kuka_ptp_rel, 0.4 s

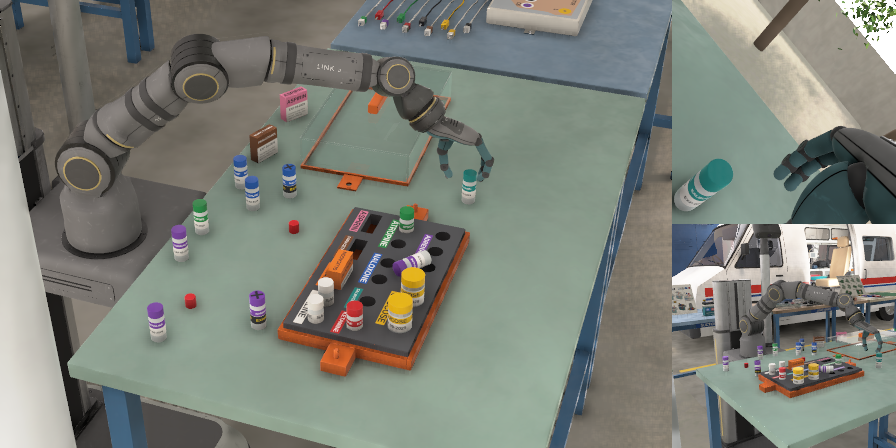R joints -11 41 21 65 -42 38 40, 648 225 87, 13 0 -99, 99 11 13, 42, tips 12 12 104, 18 66 106, 4 66 105. Torso joints 465. Camera 1003 -1361 1120, -29 76 -58, 94 34 -1

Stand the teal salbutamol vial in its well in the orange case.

PTP_REL {A1 -2.50, A2 1.95, A3 -0.26, A4 -2.89, A5 -0.58, A6 -0.10, A7 -0.03}
